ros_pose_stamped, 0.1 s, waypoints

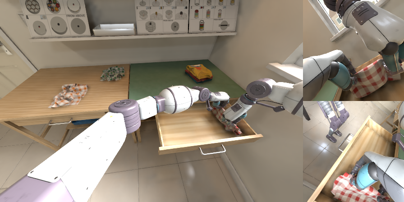R 496 -558 785, -2 -47 -88, 3 88 -47, 0, tips 22 50 152, 30 71 154, 6 68 153. L 632 -566 782, 4 -47 -88, -6 88 -47, 1, tips 22 -48 151, 29 -69 153, 6 -70 153. Base. Head -9 46. Camera 235 -12 1322, 69 -10 -72, -15 -99 0
right_pose: {position: {x: 0.4957, y: -0.5584, z: 0.7852}, orientation: {x: -0.015, y: -0.970, z: 0.244, w: 0.006}}
right_gripper: {position: 0.0000}
right_thumb: {thumb_x: 0.0220, thumb_y: 0.0499, thumb_z: 0.1521}
right_index: {index_x: 0.0301, index_y: 0.0706, index_z: 0.1544}
right_middle: {middle_x: 0.0056, middle_y: 0.0685, middle_z: 0.1534}
left_pose: {position: {x: 0.6324, y: -0.5664, z: 0.7824}, orientation: {x: -0.034, y: 0.969, z: -0.243, w: 0.011}}
left_gripper: {position: 0.0013}
left_thumb: {thumb_x: 0.0223, thumb_y: -0.0481, thumb_z: 0.1510}
left_index: {index_x: 0.0294, index_y: -0.0694, index_z: 0.1534}
left_middle: {middle_x: 0.0058, middle_y: -0.0702, middle_z: 0.1527}
base: {forward: 0.0000, left: 0.0000, turn_left: 0.000}
head: {pan: -0.150, tilt: 0.799}

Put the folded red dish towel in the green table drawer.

right_pose: {position: {x: 0.5004, y: -0.5360, z: 0.7614}, orientation: {x: -0.015, y: -0.969, z: 0.247, w: 0.011}}
right_thumb: {thumb_x: 0.0232, thumb_y: 0.0622, thumb_z: 0.1479}
right_index: {index_x: 0.0291, index_y: 0.0601, index_z: 0.1505}
right_middle: {middle_x: 0.0060, middle_y: 0.0658, middle_z: 0.1525}
left_pose: {position: {x: 0.6368, y: -0.5432, z: 0.7581}, orientation: {x: -0.033, y: 0.968, z: -0.247, w: 0.007}}
left_gripper: {position: 0.0000}
left_thumb: {thumb_x: 0.0227, thumb_y: -0.0575, thumb_z: 0.1483}
left_index: {index_x: 0.0292, index_y: -0.0618, index_z: 0.1506}
left_middle: {middle_x: 0.0059, middle_y: -0.0678, middle_z: 0.1517}
base: {forward: 0.0008, left: 0.0001, turn_left: 0.000}
head: {pan: -0.152, tilt: 0.799}
